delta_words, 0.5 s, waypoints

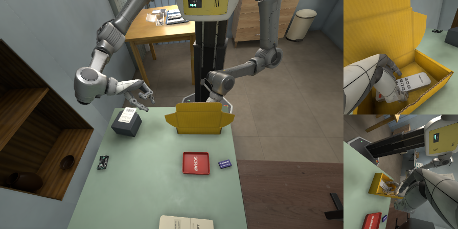R -161 463 415, 53 77 -35, 55 0 83, 15, tips 15 28 135, 17 72 136, 7 47 81, -11 43 71. L 46 684 470, -38 92 12, 28 -1 96, 33, tips 13 -17 134, 16 -84 135, 7 -47 80, -11 -43 71. Base. Camera 715, -11 79 60, 99 14 0

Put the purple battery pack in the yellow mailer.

R right 0 open 1t500499500i500500500m500500499r500500500 L right 31 up 82 away 19 tipaway 3 cw 5 open 9t499507500i500493500m500500501r500500500 B500500500
